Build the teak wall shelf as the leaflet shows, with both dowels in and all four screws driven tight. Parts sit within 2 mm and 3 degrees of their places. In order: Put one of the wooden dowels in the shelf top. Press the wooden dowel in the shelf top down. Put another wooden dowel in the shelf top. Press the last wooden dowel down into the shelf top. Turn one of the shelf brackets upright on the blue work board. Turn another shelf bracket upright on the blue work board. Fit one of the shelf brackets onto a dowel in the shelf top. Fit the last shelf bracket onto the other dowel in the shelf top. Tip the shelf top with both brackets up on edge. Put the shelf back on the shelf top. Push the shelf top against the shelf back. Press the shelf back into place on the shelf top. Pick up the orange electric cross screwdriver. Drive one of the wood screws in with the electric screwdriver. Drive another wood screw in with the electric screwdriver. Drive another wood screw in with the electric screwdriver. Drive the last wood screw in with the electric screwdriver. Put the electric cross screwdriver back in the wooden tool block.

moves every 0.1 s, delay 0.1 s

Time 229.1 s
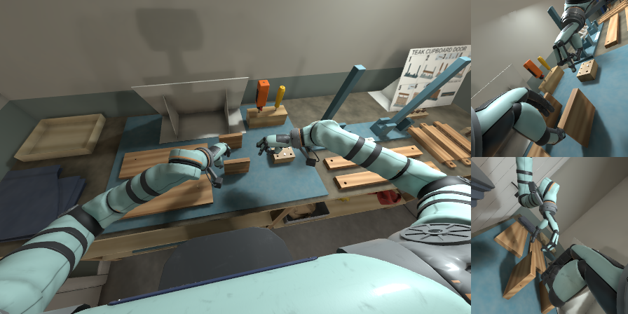C556 R527616331457590506411456512000t518537568i514540605m505537562e621582278 L495618324514598516464520409033t513483605i517439605m503437605e417605269 E490552

L510499500495485503500t500501500
L510500500495485504500
L509500500494484504500e531502508
L509500500494484503500e527497511
R500498499 L509499500495484503500e530500506
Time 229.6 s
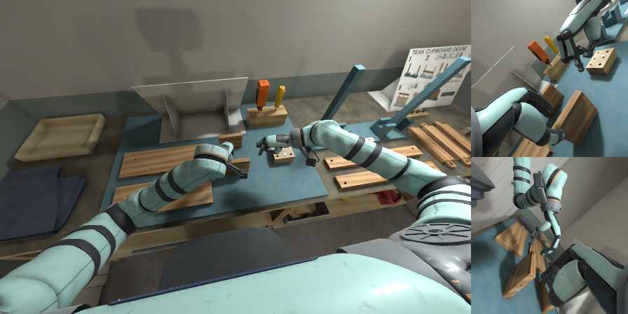C556 R527616331457590506411456512000t518537568i514540605m505537562e621583278 L500618325505600508492508401034t513484605i517437605m503438605e434607272 E490552

L509499500495485503500e535504499
L508499500495486503500e535504496
L505499499497490502500e523502497
L502499499499496501500
hold
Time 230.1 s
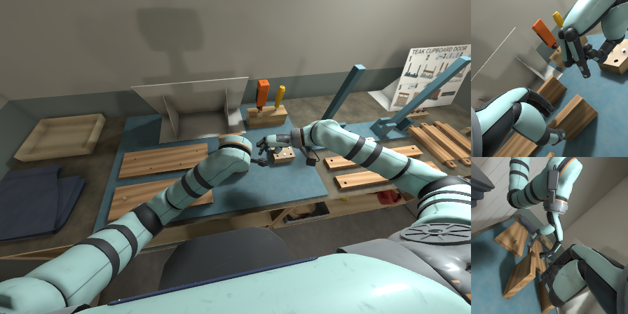C556 R527616330457590506411456512000t518537568i514540605m505537562e620582278 L503619325500600500515500401034t513484605i517437605m503438605e447609271 E490552

hold
hold
hold
L499501505
L497506510
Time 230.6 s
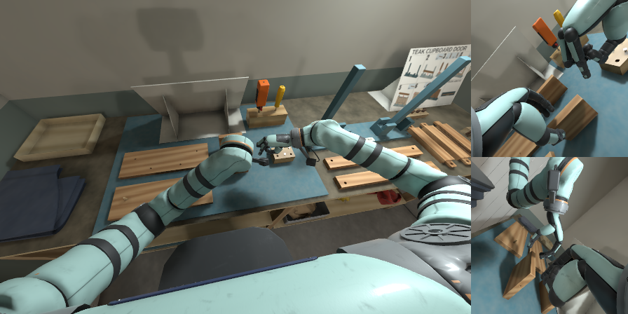C556 R527616331457590506411456512000t518537568i514540605m505537562e621582278 L503619326500600500516500401034t513484605i517437605m503438605e448608272 E490552

L497522507
L499538501
L500539499e484499500
L500531499e488498501
L500522499e493499500
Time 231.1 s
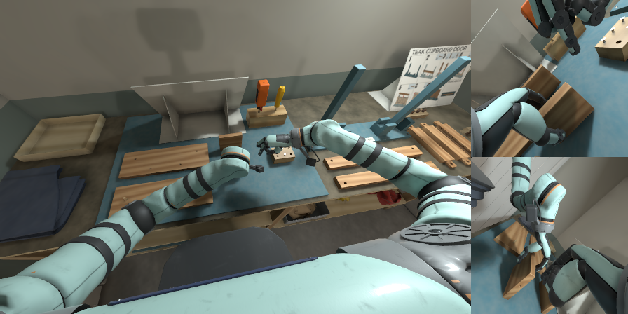C556 R527616331457590506411456512000t518537568i514540605m505537562e621582278 L503636328499600500516500401034t513484605i517437605m503438605e441608272 E490552

L500515498e496500500
L500507498
L500501499
hold
Lt500497500i500502500m500502500
Lt500495500i500505500m500504500
